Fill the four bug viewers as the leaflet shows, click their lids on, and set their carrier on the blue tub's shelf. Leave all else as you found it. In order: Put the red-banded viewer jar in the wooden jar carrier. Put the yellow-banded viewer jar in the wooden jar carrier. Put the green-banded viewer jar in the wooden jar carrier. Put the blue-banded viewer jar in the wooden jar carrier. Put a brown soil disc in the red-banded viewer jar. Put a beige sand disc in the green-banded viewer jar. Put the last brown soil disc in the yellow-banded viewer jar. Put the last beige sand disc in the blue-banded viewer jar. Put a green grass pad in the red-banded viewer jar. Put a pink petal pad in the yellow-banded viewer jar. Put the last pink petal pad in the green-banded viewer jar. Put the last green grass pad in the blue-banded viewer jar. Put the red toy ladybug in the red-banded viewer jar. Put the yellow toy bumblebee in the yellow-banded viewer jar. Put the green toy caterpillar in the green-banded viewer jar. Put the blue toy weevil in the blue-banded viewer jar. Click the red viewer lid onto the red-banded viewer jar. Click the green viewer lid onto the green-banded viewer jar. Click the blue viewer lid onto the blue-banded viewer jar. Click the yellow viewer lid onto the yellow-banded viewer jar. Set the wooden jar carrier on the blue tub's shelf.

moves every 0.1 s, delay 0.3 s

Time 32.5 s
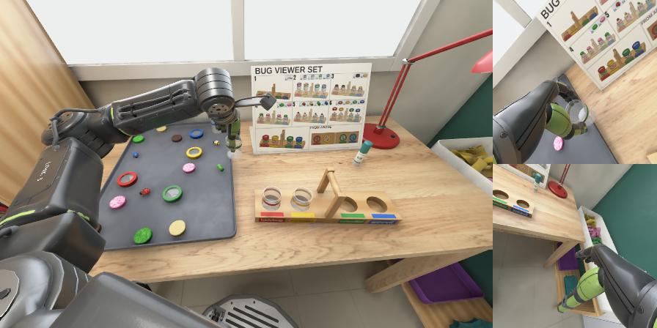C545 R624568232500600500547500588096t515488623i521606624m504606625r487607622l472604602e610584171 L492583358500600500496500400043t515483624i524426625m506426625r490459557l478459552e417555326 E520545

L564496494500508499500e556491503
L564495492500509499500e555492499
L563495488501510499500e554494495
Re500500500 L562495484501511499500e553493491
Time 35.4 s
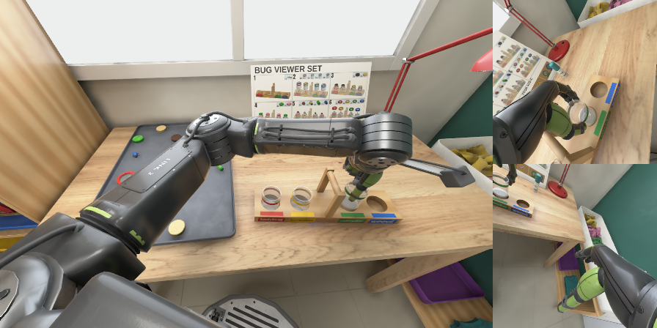C545 R623568232500600500547500588096t515488623i521606624m504606625r487607622l472604602e610583172 L568591319497600493437492423043t515483624i524426625m506426625r490457556l478459551e480557326 E520545

L500502501501500499500e500497500
L499501501503500497500
L498502499505500496500
L497503498507500495500m499508499
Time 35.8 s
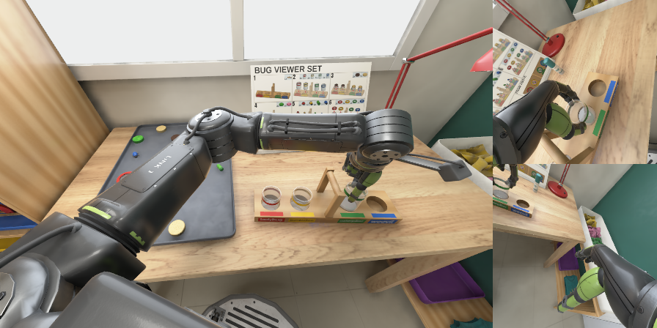C545 R623568232500600500547500588096t515488623i521606624m504606625r487607622l472604602e610583171 L568593319493599488437486423043t516483624i524426625m506426625r490457556l478459551e482554325 E520545

L496505497506500495500
L496507498504500496500
L498508499502500498500
L499507500
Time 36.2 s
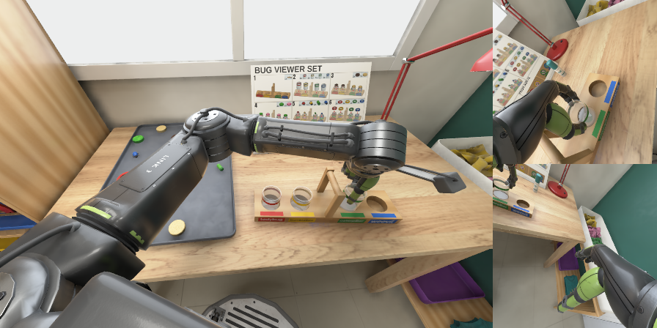C545 R623568232500600500547500588096t515488623i521606624m504606625r487607622l472604602e610583172 L568595319499600496437496423043t516484624i524426625m506426625r490457556l478459551e480554326 E520545

L499504499
L499501500
hold
hold
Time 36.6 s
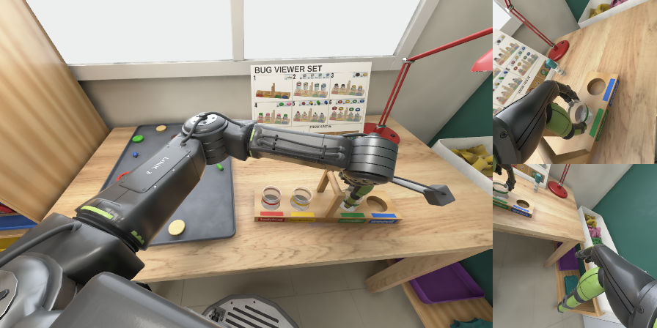C545 R623568232500600500547500588096t515488623i521606624m504606625r487607622l472604602e610583172 L567598318502600499437500423042t516483624i524426625m506426626r490457556l478459551e478557327 E520545

Lt501486498i499507499m500506498
Lt500495500i500502500m500502500
Lt500501500i500499500m500499500
L499499500t500503500i500497500m500497500
L499490500t500505500i500495500m500495500
L499480502t499509500i500490500m500488500r500502504l500501504
L500473513500497500500t499506500i500492500m500491500l500501503
L500472527500495500500t499503500i500496500m501495500r500502507l501502505
L497472543500492500500r500500504l500500503e496482501
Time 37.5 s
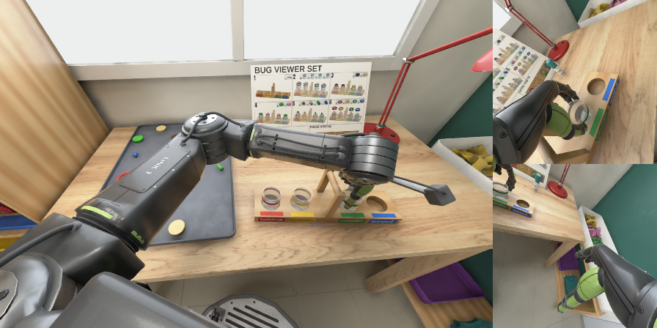C545 R623568232500600500547500588096t515488623i521606624m504606625r487607622l472604602e610583171 L567596318502600499437500423049t516487625i524422625m506422626r490457556l478459551e478556327 E520545

L491474556500490500500t500499500r500500502l500500503e493482502
L479477558500489500500r500500502l500500503
L465481553501489500500l500500502
L451485542501491500500r500500502l501500501
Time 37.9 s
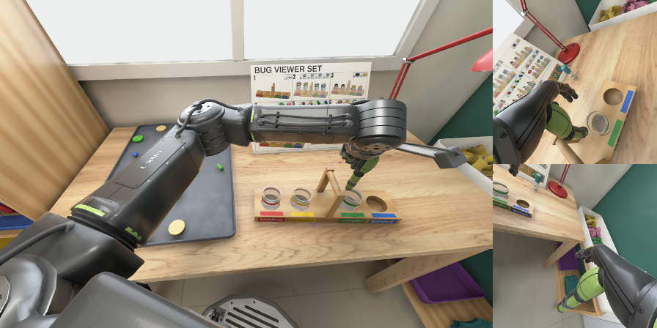C545 R623568232500600500547500588096t515488623i521606624m504606625r487607622l472604602e610583172 L567585329501600499442500418063t515493625i524415625m506414626r490459562l478460556e477549327 E520545

L442489531501493500500r500500502l501500501
L437492524500494500500e447500508
L435494519500496501500l500501501e444499504
L434497516500497501500e442501499
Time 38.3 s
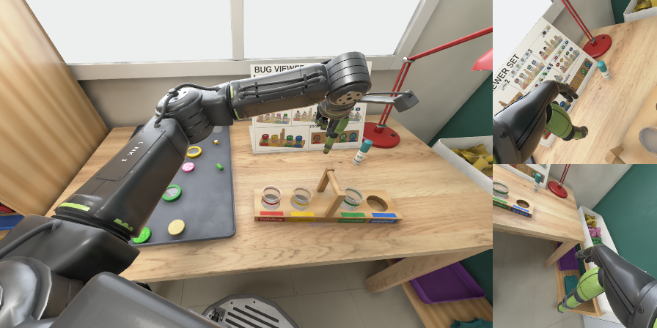C545 R623567232500600500547500588096t515488623i521606624m504606625r487607622l472604602e610583172 L556577350501600499454500411062t515492625i524415625m507414626r490459564l478460558e466545330 E520545

L433499516500497501500e441504494
L435500518
L436501522500498501500
L439505529
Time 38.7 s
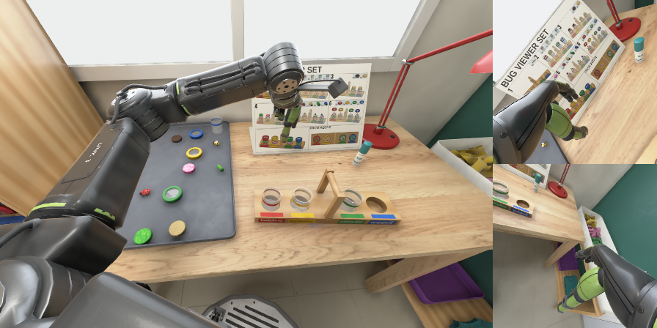C545 R623568232500600500547500588096t515488623i521606624m504606625r487607622l472604602e610584171 L525575361501600500462501408062t515492625i524415625m507414626r490459566l479461560e441547332 E520545

L443508536
L449512543e474506488
L455514549e484505492
L461516554500499500500e496506499
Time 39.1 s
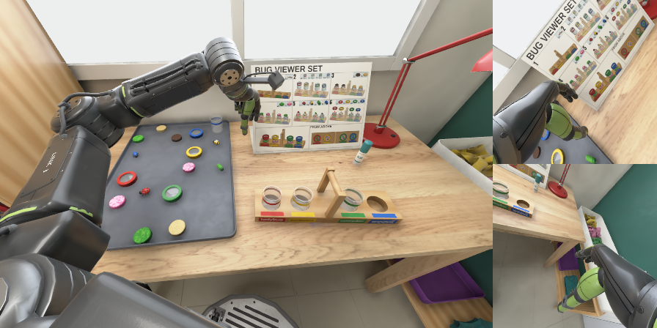C545 R624568232500600500547500588096t515488623i521606624m504606625r487607622l472604602e610583171 L498575370500600501465501406062t515492625i524415625m507414626r490459566l478461560e418550326 E520545

L466518556e506507503
L473517552e514506507
L479515545e518502509
L487511533e517503507
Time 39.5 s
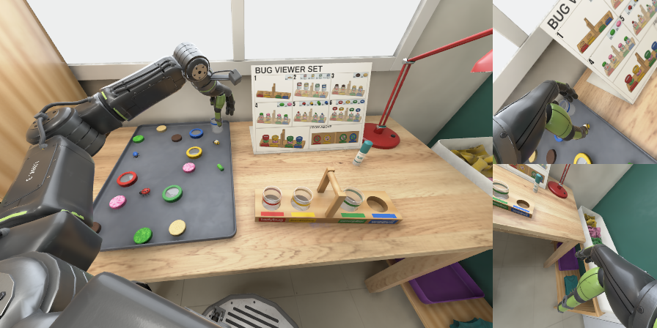C545 R624568232500600500547500588096t515488623i521606624m504606625r487607622l472604602e610583171 L478581391500600499465500406062t515492625i524415625m507414626r490459566l478461560e411553323 E520545

L493506521e514503506
L497503510e506500502
Le502500501
hold
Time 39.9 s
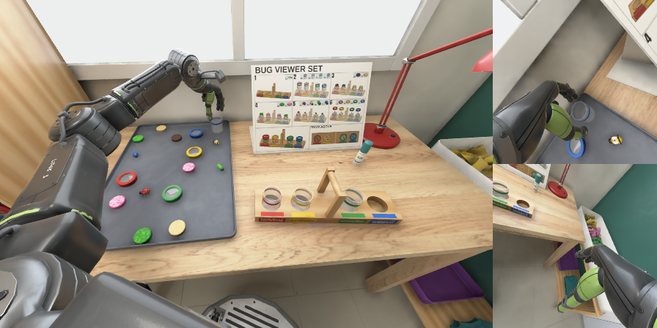C545 R624568231500600500547500588096t515488623i521606624m504606625r487607622l472604602e610583171 L468588410500600499465499406062t515492625i524415625m507414626r490459566l478461560e418554326 E520545

hold
hold
hold
L500505501
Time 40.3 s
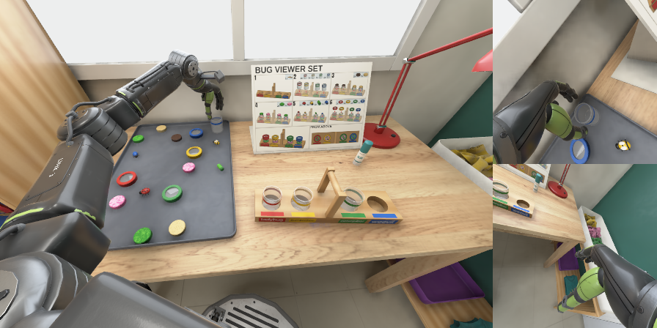C545 R624568231500600500547500588096t515488623i521606624m504606625r487607622l472604602e610583171 L467589413500600500465500406062t515492625i524415625m507414626r490459566l478461560e420555327 E520545

L501511502501500501500
L501516502
L501517501500500500500
L500516500
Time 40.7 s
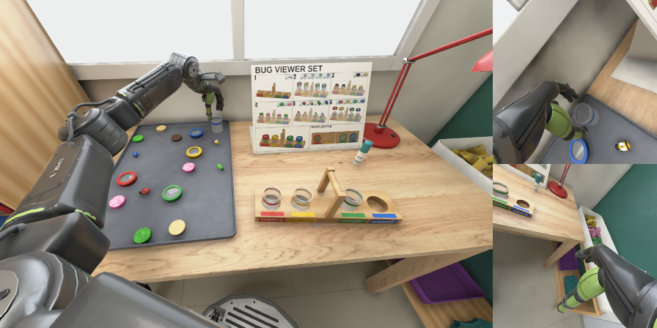C545 R624568231500600500547500588096t515488623i521606624m504606625r487607622l472604602e610583171 L467590413500600500465500406062t515492625i524415625m507414626r490459566l478461560e420555327 E520545

L499513500
L499507500
hold
hold
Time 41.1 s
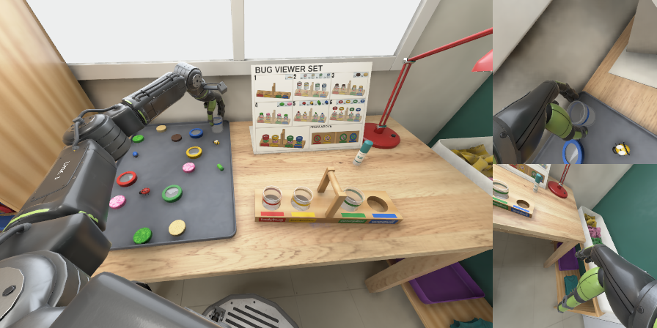C545 R624568231500600500547500588096t515488623i521606624m504606625r487607622l472604602e610583171 L468597413499600500465500406062t515492625i524415625m507414626r490459566l478461560e420558327 E520545

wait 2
Lt500496500i500505500m500505500
hold
Lt500496500i500505500m500505500
Lt500496500i500505500m500506499
Lt500496500i500505500m500506499
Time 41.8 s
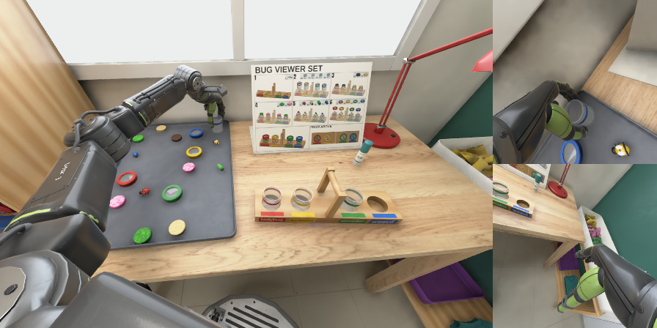C545 R624568231500600500547500588096t515488623i521606624m504606625r487607622l472604602e610583171 L468598413500600500465500406060t515491625i524416625m507415626r490459566l478461560e420559327 E520545

Lt500496500i500505500m500506500
Lt500496500i500505500m500505500
L500498500t500501500i500505500m500499500
L501490498t500496499i500502499m500502499
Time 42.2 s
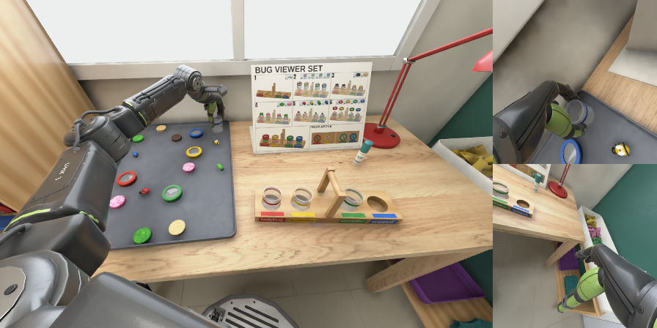C545 R624568231500600500547500588096t515488623i521606624m504606625r487607622l472604602e610583171 L468598413500600500465500406048t515486625i524423626m506423625r490459566l478461560e420559327 E520545

L503480493500501500500t500488498i499503499m500505498r500500498l500499498
L508471481500503500500t501481497i499506499m500508498r500500497l501500497
L514467467500505500500i499508499m499508498l501499497e482486493
L520468456500506500500t501482497i499510498m499510498r500500497l501499497
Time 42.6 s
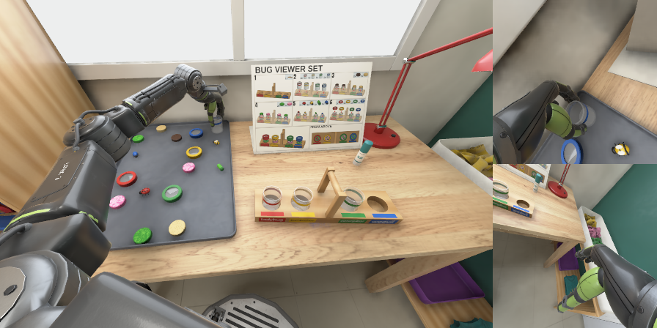C545 R624568231500600500547500588096t515488623i521606624m504606625r487607622l472604602e610583171 L468597413500600500465500406046t515486625i524426626m507424625r490459566l478461560e420559326 E520545

L526474449499507500500r500500497
L533478447499508499500l500500498
L537482449499508499500r499500497l500500498
L542484453499508500500
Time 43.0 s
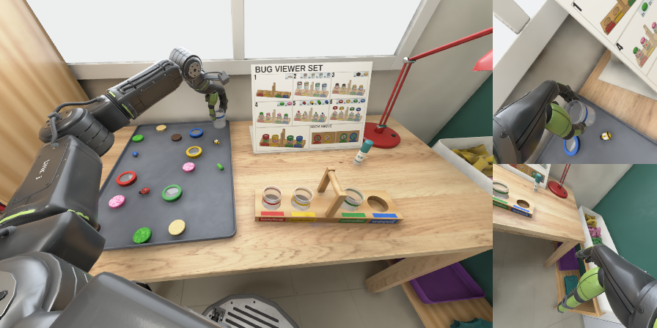C545 R624567231500600500547500588096t515488623i521606624m504606625r487607622l472604602e611583171 L474584400499600501459501409043t515484624i524426625m506425625r490459562l479460556e413553324 E520545

L548486456499508500500i499508499r500499497l500499498
L553488461499508500500e527490512
L555490465499508500500e534488513
L556492469499508500500r500499499l500499498
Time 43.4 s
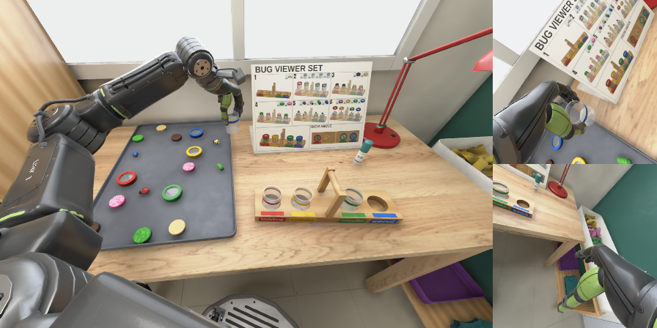C545 R624567232500600500547500588096t515488623i521606624m504606625r487607622l472604602e611583171 L489575378500600501449501414043t515484624i524427625m506426625r490459559l479460554e412551324 E520545

L557494471499508500500
L559494473499507499500
L559496474500507499500r499499499
L559497474500508499500e551491502
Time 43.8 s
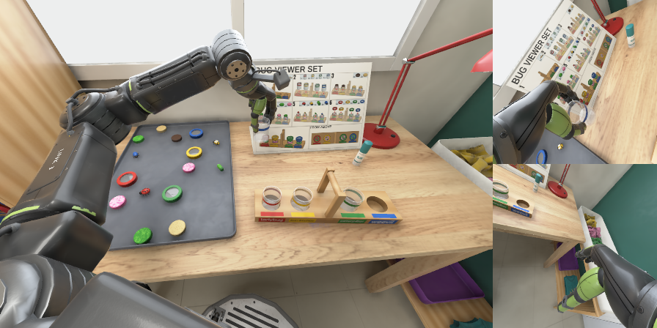C545 R624568232500600500547500588096t515488623i521606624m504606625r487607622l472604602e610583171 L513572363499600501439500421043t515484624i524426625m506426625r490458557l478459552e427548329 E520545

L559498474500507499500
L557500473500507499500
L556503471500508500500
L554507469500508500500
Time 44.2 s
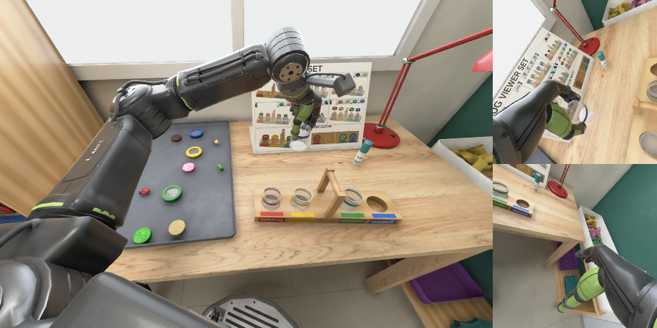C545 R623568232500600500547500588096t515488623i521606624m504606625r487607622l472604602e610583171 L539570351500600500431500428043t515484624i524426625m506426625r490457556l478458551e449544332 E520545

L552511466501508499500e545500486
L548518463501508499500e541499484
L543523462500508499500e534493483
L534528466500507499500e527495485
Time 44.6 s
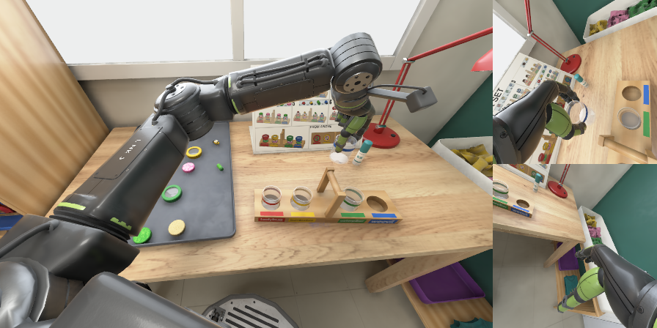C545 R623568232500600500547500588096t515488623i521606624m504606625r487607622l472604602e610583171 L564571338499600499423499437043t515484624i524426625m506426625r490457556l478458551e471543328 E520545

L524528474500505499500e522503488
L512525485500503499500e513509494
L504518494
L500508499
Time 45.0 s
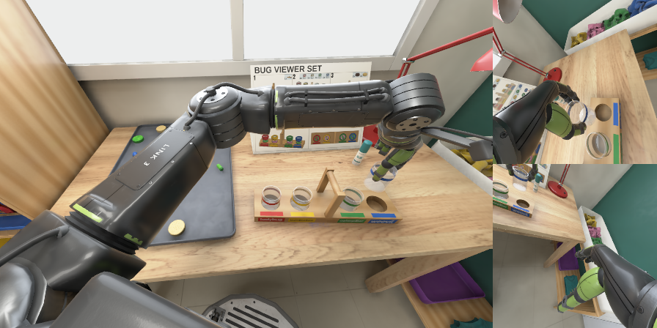C545 R623568232500600500547500588096t515488623i521606624m504606625r487607622l472604602e610583172 L582580324499600500416499445043t515484624i524426625m506426625r490457556l478458551e487542322 E520545

L499502500
hold
hold
L501501500500500504500
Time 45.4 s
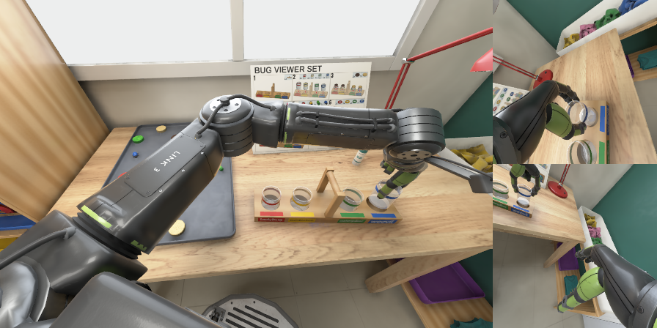C545 R623568232500600500547500588096t515488623i521606624m504606625r487607622l472604602e610583171 L587590318500600500414500448043t515484624i524426625m506426625r490457556l478458551e490545320 E520545

L503504500500500508500
L504505501499500509500
L503505502497500508500
L502504502
L500503501
